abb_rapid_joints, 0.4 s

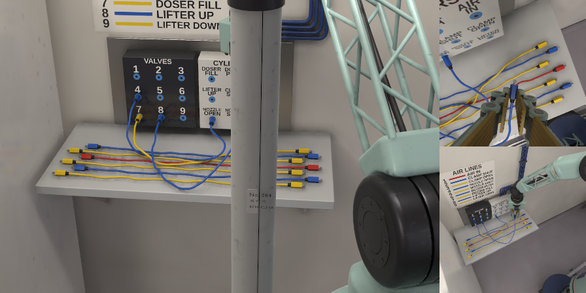R joints -20 43 98 -5 39 54, 799 258 145, 3 -4 -100, -52 -86 2, 13. Torso joints 244. Camera -681 174 856, 87 10 -48, 10 -99 -1
MoveAbsJ [-19.8,42.8,98.0,-4.6,38.7,54.5], vmax, fine, tool0;
g_MoveTo 13.1;
Set_torso [244.0];

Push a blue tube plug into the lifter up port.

MoveAbsJ [-23.2,47.3,87.0,-2.3,43.1,38.4], vmax, fine, tool0;
g_MoveTo 0.3;
